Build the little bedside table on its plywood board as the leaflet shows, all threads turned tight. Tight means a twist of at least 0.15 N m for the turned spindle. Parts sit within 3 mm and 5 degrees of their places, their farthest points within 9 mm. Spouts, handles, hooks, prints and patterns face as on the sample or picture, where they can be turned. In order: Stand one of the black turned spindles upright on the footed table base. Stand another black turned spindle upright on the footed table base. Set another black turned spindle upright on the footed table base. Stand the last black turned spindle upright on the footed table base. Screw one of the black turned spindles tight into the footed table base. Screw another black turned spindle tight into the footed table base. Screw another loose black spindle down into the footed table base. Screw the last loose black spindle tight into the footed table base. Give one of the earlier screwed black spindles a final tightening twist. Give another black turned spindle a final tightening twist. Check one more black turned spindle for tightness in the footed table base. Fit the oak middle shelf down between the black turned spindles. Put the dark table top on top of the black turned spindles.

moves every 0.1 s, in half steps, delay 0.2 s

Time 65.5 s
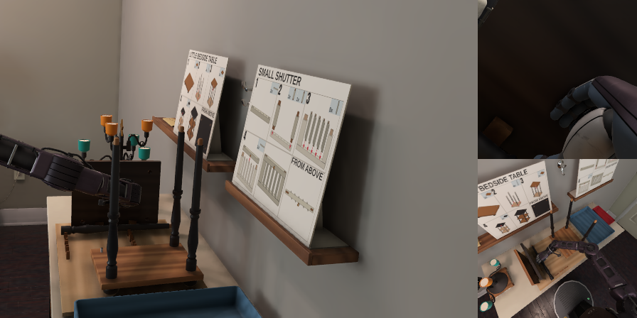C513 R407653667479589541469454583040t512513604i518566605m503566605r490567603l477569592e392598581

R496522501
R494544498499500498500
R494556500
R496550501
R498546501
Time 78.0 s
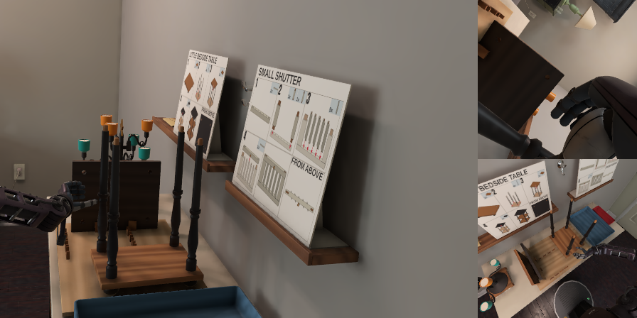C513 R403620599563506577423494564044t512511604i518568605m503568605r489568603l477570592e353586508

R499438502e499444498
R499446502e499448498
R497454503e500456500
R499456504e500456500
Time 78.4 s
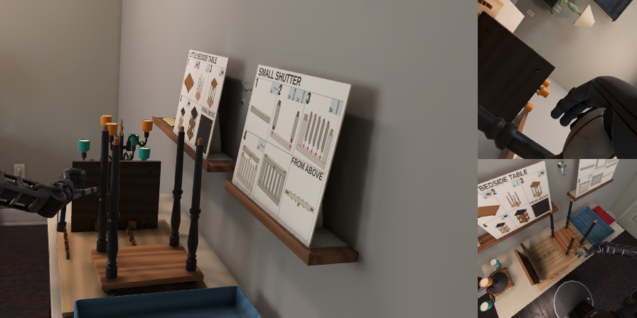C513 R403610599563506577423494564044t512511604i518568605m503568605r489568603l477570592e353577508

R499454502e500454500
R499456502e500456500
R498458501e500458500
R499458502e500458500
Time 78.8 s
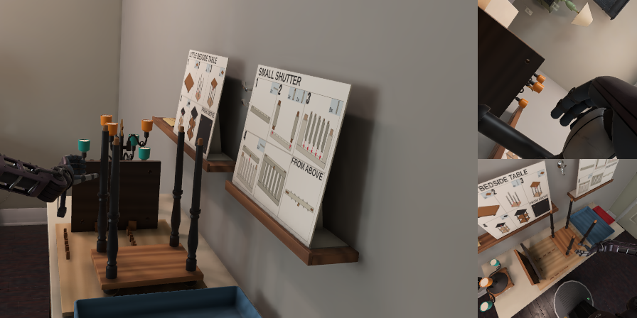C513 R403601599563506577423494564044t512511604i518568605m503568605r489568603l477570592e353568508

R499458502e500458500
R499460502e500458500
R499460504e500460500
R499460502e500460500
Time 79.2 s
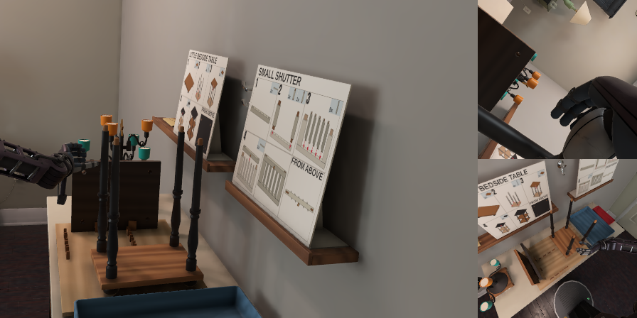C513 R403593599563506577423494564044t512511604i518568605m503568605r489568603l477570592e353560508

R499460502e500460500
R499460502e500458500
R499456502e500456500
R499456504e498456499
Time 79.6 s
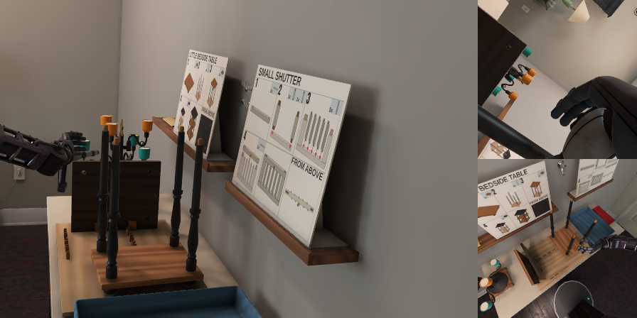C513 R403585599563506577423494564044t512511604i518568605m503568605r489568603l477570592e353552508

R497454503e498454499
R498452501e500452500
R499456502e500454500
R499462502e499460502
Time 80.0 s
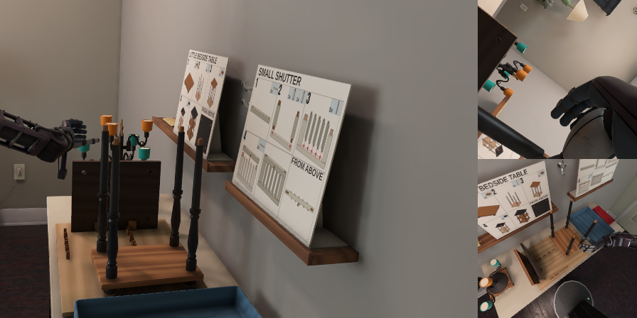C513 R403577599563506577423494564044t512511604i518568605m503568605r489568603l477570592e353543508

R499470502e501466502
R499482502e498478499
R499492502e500490500
hold
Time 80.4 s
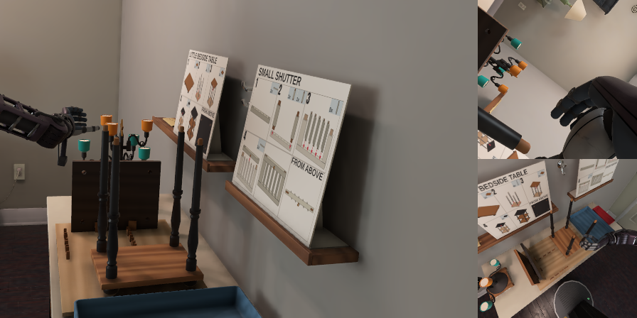C513 R403569599563506577423494563044t512511604i518568605m503568605r489568603l477570592e353535508

hold
hold
B500499500
B501492500
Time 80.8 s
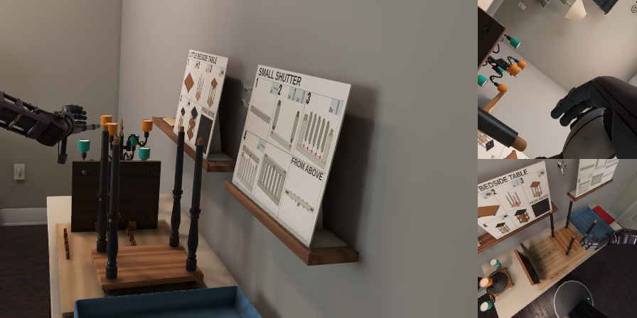C513 R403568598563506577423494564044t512511604i518568605m503568605r489568603l477570592e353534508

R499498502 B502481500
B504469501
B505459501
R504502493502500501500 B505453501
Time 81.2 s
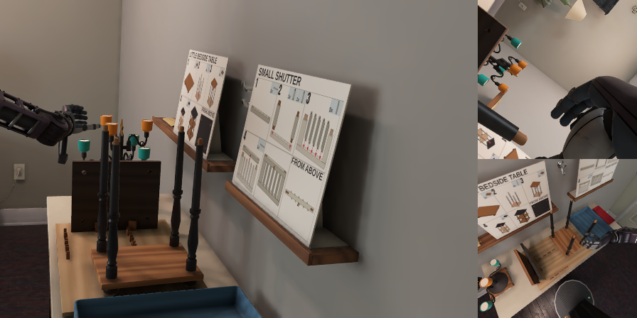C513 R405568595563506577423495564044t512511604i518568605m503568605r489568603l477570592e354534505

B505450500
B506450501
B505454501
B504461501
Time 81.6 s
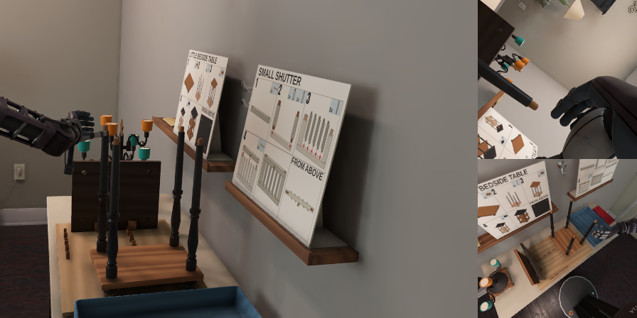C513 R415568575563505577423494563044t512511604i518568605m503568605r489568603l477570592e363534488

B503469500
B503480500
hold
hold
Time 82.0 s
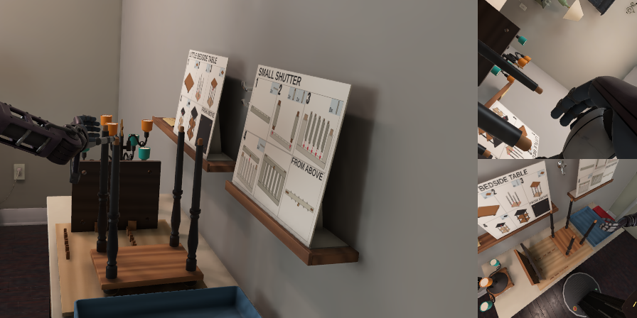C513 R422568561563505577423494563044t512511604i518568605m503568605r489568603l477570592e371534473

hold
hold
R501500496
hold
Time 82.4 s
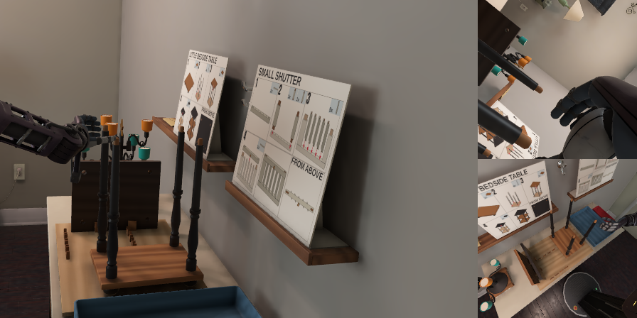C513 R422568562563505578423494563044t512511604i518568605m503568605r489569603l477570592e373534471

hold
hold
hold
Rt501499500i500501500m500499500
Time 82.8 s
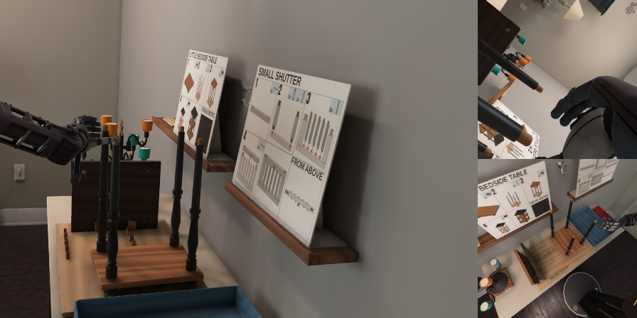C513 R423568561563505577423494563044t512511604i518568605m503568605r489568603l477570592e373534471

Rt500495501i499506501m500492498r500495498l500499500
R500500500t500487501i497514501m501476483r501480490l502486498
Rt500482499i496518498m501471466r502466470l505468487
Rt500484498i496514497m501480466r502472459l505465468
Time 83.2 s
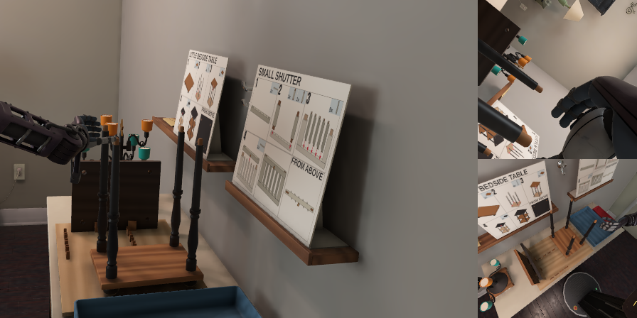C513 R423568561563505578423494563046t512508605i517572606m503563604r489565601l477569592e373534471

Rm501492478r502487465l503479464
Rr501498481
Rm501499494l500500490
hold
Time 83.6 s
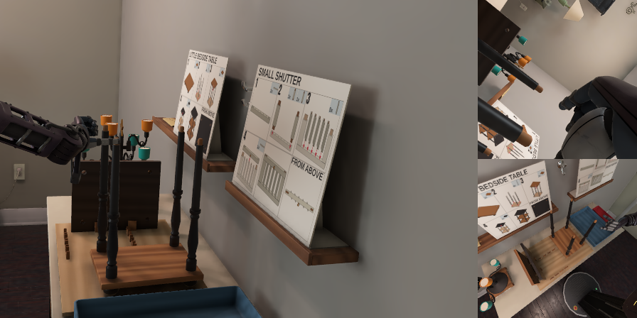C513 R423568561563505577423494563059t512490603i513586605m505537568r492534559l482532558e373534471

Rm500500497l501500498
R500498508497504503500t500502501i500497501l500501497
R503496519492508508500t500511503i500488503m500500498r500501498
R505494533485514517500t500504501i500496501m500500499r500501500l500500498
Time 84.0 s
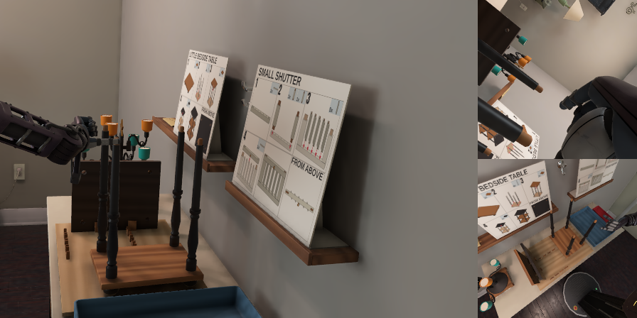C513 R423568561563505577423494563059t512490603i513587605m505536563r492533556l482532552e373534471

R509494542481520522500t500513503i500488502m500500498r500500498l500500498
R510494546478522525500t500497499i500507498m500500501r500500501l501500500
R510494546478522525500
R508494544481520522500l500500501
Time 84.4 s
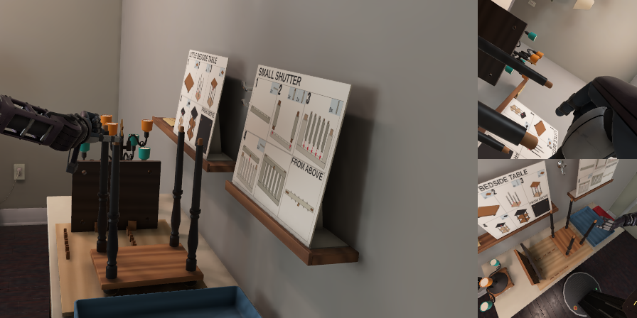C513 R424568567569521569431492572043t512499606i513574608m505537561r492534554l482533549e374534471

R507494533487516517500
R505494526490512514500
R503494519493510510500
R500494523493508510500
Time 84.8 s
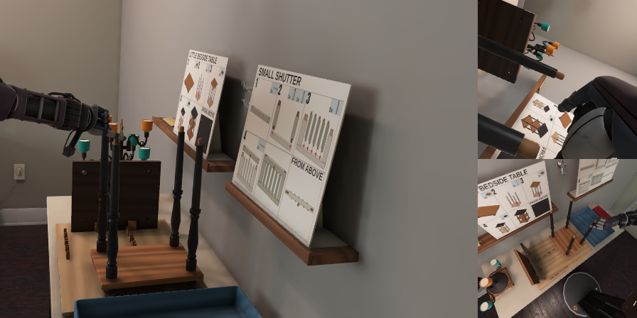C513 R426567574573537557441492581053t512494604i513583606m505536563r492534555l482533550e379532474

R500496521493508510500
R501494525492510514500
R501496527489514518500
R502496530486516519500
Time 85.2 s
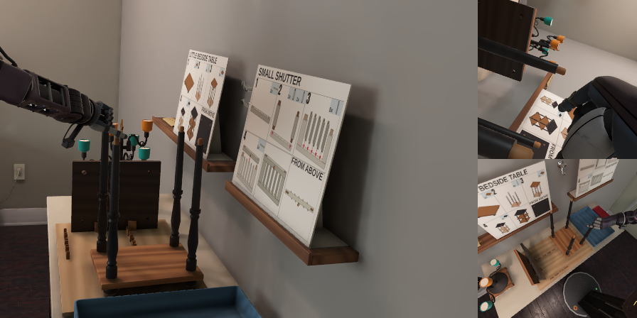C513 R427567577574545551447492584054t512494604i513583606m505536563r492534555l482533550e386525478

R502496532485520523500e545422556
R500494537484522527500e544428566
R497494541485524531500e540434572
R494494542485524531500e533444567
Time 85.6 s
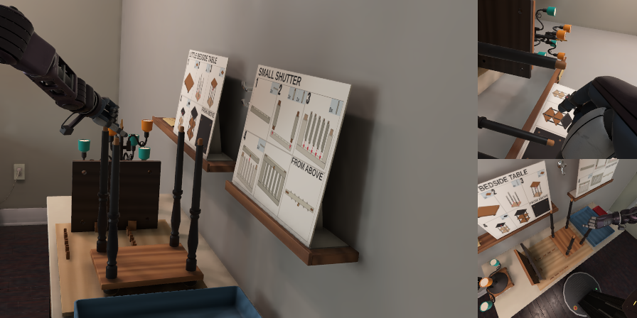C513 R427566583571559538458492590054t512494604i513583606m505536563r492534555l482533550e395510487

R492494543486524534500e528452570
R491492541489524532500e522460562
R487494538491524533500e517466557
R485494537493524531500t500502500i500500499e515472552
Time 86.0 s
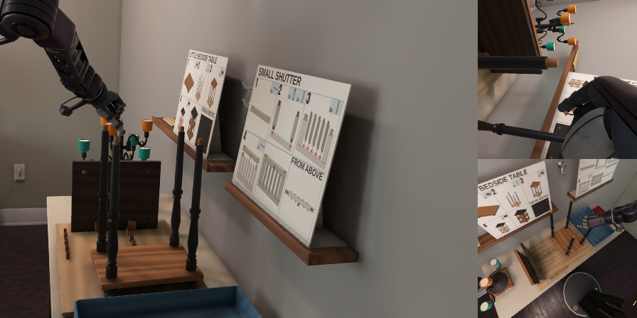C513 R426566590561576521475494597054t512494604i513583606m505536563r492534555l482533550e402499501

R485496531494520528500t500507502i500497501m500500499l500500499e511482543
R487496525497516524500t500503500i500501499m499500500e507490527
R486496521498512520500t500503500i500500499m499500500e507502521
R488496520499512518500i500501499m500500501e506504514
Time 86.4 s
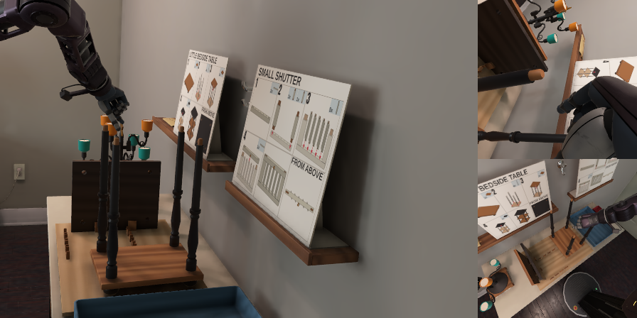C513 R424565596547588509491495599049t512497605i513580607m505537562r492534555l482533550e405493512

R487496517498512516500t500503500i500501499m501500500l501500500e507508512
R487498517498512516500t500503500i500499499e507510510
R487498517500512516500t500503500i500496499e508514508
R487498517499512518500t500503500i500504499e509518507
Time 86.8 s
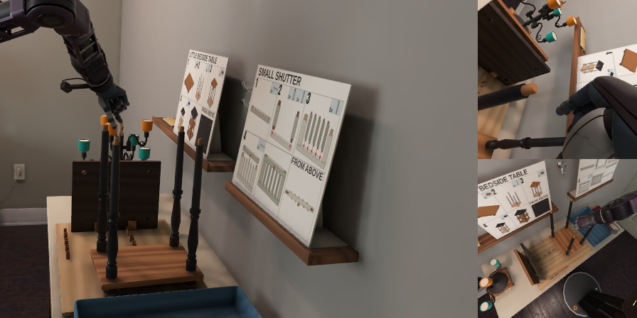C513 R421565599536593504500496600045t513500605i513577607m505536563r492534555l482533550e406493515

R485498517501512519500t500503500i500510498
R485498517501512517500t500506499
R485496517501512517500t500501500i500499500
R483496516500512516500t500507500i500487501m500500498r500500498l500500499
